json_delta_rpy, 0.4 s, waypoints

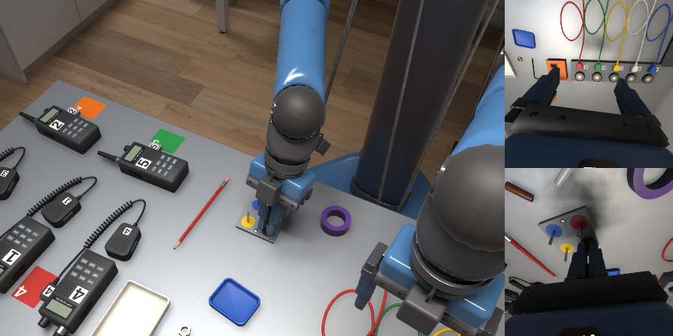R 465 -30 811, 28 0 -96, 0 100 0, 8. L 596 230 1026, 0 0 -100, 0 100 0, 94. Camera 862 214 1541, -51 -36 -78, -58 82 0

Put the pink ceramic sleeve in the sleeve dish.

{"right": {"position": {"x": 1.0, "y": -0.1, "z": 38.5}, "grip": 0.06}}
